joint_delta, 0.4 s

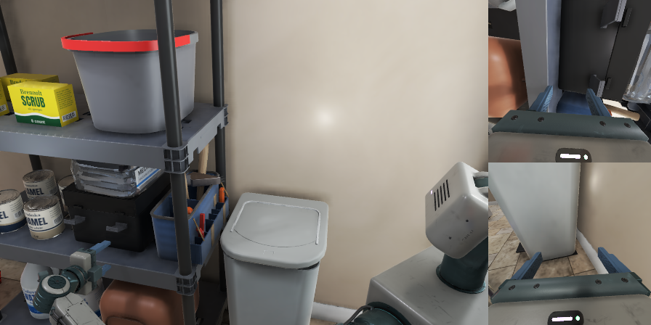R joints -38 33 111 -54 19 -107, 375 -300 259, 82 50 -27, 53 -85 4, 110. L joints 47 43 57 100 -76 -155, 754 523 603, 67 -70 -23, 16 -16 97, 66. Torso joints 235. Camera -180 614 1297, 78 -47 -42, -52 -85 0

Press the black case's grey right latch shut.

R500500499501500499500 L528463485518528492500
